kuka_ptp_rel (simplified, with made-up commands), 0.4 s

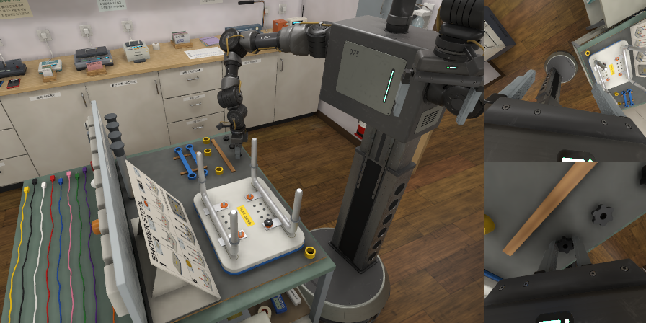R joints 72 66 -122 112 -45 -23 -12, 323 -439 24, 0 0 -100, -63 -78 0, 30. L joints 160 45 -107 136 -79 58 -141, 302 280 557, 0 0 -100, 64 -76 0, 110. Torso joints 851. Base. Camera 937 553 876, -43 -67 -61, -84 54 -1

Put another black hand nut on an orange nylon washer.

R: PTP_REL {A1 8.53, A2 -1.47, A3 1.37, A4 6.82, A5 -10.76, A6 1.33, A7 3.34}
R: GRIP(1.4)
L: PTP_REL {A1 -0.12, A2 0.07, A3 -0.22, A4 -0.18, A5 -0.21, A6 -0.18, A7 -0.44}
